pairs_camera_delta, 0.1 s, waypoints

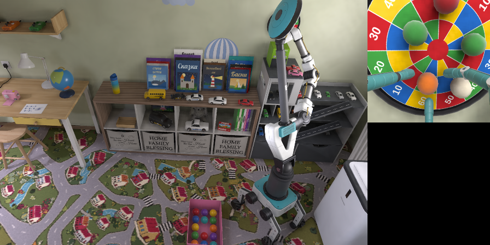R 793 -813 2211, 7 -58 81, 0 82 58, 54, tips 0 -33 200, 29 17 200, -29 17 200. Base. Camera 2213, 0 -75 -66

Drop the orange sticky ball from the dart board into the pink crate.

position x=+0 y=+1 z=+0 rotation rx=+0.0 ry=+0.4 rz=+0.3 grip=-6 thumb thumb_x=+0 thumb_y=+6 thumb_z=+0 index index_x=-5 index_y=-3 index_z=+0 middle middle_x=+5 middle_y=-3 middle_z=+0 | base forward=+0 left=+0 turn_left=+0.0
